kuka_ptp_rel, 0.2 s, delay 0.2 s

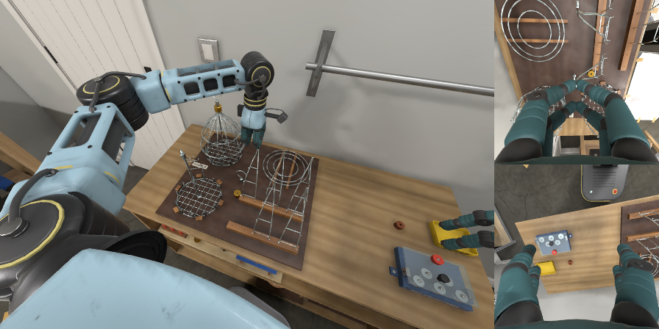R joints 110 71 -90 121 106 -103 -39, 386 -274 348, 0 0 -100, 0 100 0, 112, tips 19 -66 131, 19 66 131, -19 66 131, -19 -66 131. L joints 91 50 -87 94 -88 95 -126, 502 237 258, -3 0 -100, -98 -17 3, 0, tips 19 6 131, 19 -7 131, -19 -6 130, -19 5 130. Torso joints 767. Base. Head 30 50. Camera 121 38 662, 55 32 -77, 50 -87 0

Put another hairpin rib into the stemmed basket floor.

L: PTP_REL {A1 0.99, A2 -0.09, A3 0.68, A4 -0.24, A5 0.72, A6 1.39, A7 -0.02}
L: GRIP(0.6)
